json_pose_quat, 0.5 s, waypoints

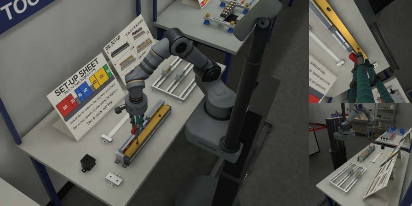R 375 224 1048, 0 0 -100, -99 -14 0, 27. Base. Camera -223 1033 2295, 36 -58 -73, -85 -53 0
{"arm": {"position": [0.375, 0.224, 1.048], "rotation": [0.001, 0.756, -0.654, -0.001], "gripper": 0.027}, "base": [0.000, 0.000, 0.000]}

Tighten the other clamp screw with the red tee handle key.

{"arm": {"position": [0.379, 0.221, 1.048], "rotation": [0.000, 0.982, -0.187, -0.001], "gripper": 0.017}}
